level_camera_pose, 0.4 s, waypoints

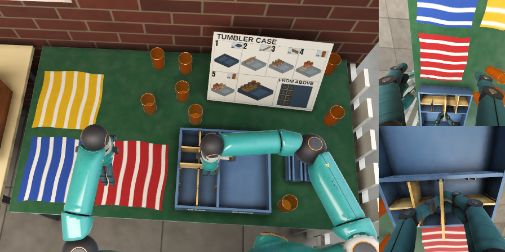R 56 1359 338, -1 100 -1, -5 -1 -100, 0, tips 0 -9 144, 12 8 146, -12 8 146. L -263 1233 324, -1 100 0, 5 0 100, 126, tips 0 75 145, 12 -74 147, -12 -74 147. Base. Camera 1461, -1 94 34, 100 1 0
R514840334499600499495499400000t500500500i500500500m500500500 L434808331499600500505500600126t500500500i500500500m500500500 B500500500

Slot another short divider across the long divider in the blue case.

R514842334499600499495499400000t500519489i500484492m500484492
